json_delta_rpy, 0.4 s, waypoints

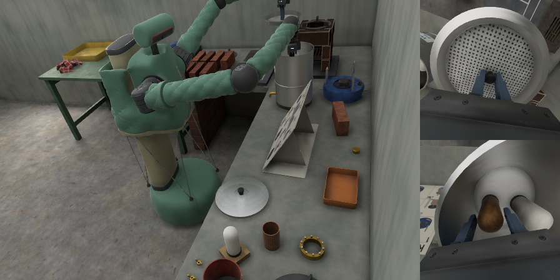R 762 176 266, 1 0 -100, -14 99 -1, 59. L 686 520 414, 0 0 -100, 0 100 0, 21. Camera 884 -1464 1002, -31 75 -58, 95 27 -17

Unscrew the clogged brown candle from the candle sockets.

{"right": {"position": {"x": 0.8, "y": 0.2, "z": -0.6}, "rotation": {"roll": 0.2, "pitch": 0.0, "yaw": -52.6}}, "left": {"position": {"x": 0.0, "y": 0.2, "z": 0.4}, "grip": 0.00}}
